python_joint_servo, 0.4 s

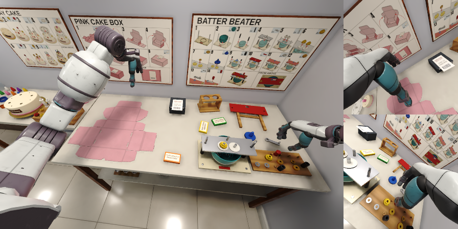R joints -1 45 21 116 56 -79 -7, 510 -499 194, 0 1 -100, 97 23 0, 41, tips 21 27 153, 33 88 155, 9 88 154. L joints 53 39 -26 103 39 -92 28, 743 286 348, 0 0 -100, -100 0 0, 119, tips 21 13 152, 30 -130 154, 6 -130 154. Torso joints 569. Base. Camera 106 9 748, 68 8 -73, 12 -99 0
right.servo_j([-0.014, 0.778, 0.368, 2.032, 0.969, -1.373, -0.125])
right.gripper.move(0.041)
right.move_thumb(0.021, 0.027, 0.153)
right.move_index(0.033, 0.088, 0.155)
right.move_middle(0.009, 0.088, 0.154)
left.servo_j([0.922, 0.675, -0.459, 1.792, 0.674, -1.611, 0.495])
left.gripper.move(0.119)
left.move_thumb(0.021, 0.013, 0.152)
left.move_index(0.030, -0.130, 0.154)
left.move_middle(0.006, -0.130, 0.154)
torso.move(0.569)
base.move(0.000, 0.000, 0.000)

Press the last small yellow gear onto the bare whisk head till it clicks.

right.servo_j([-0.060, 0.720, 0.325, 1.956, 0.907, -1.256, -0.193])
right.move_thumb(0.022, 0.027, 0.154)
right.move_index(0.033, 0.089, 0.155)
right.move_middle(0.008, 0.088, 0.154)
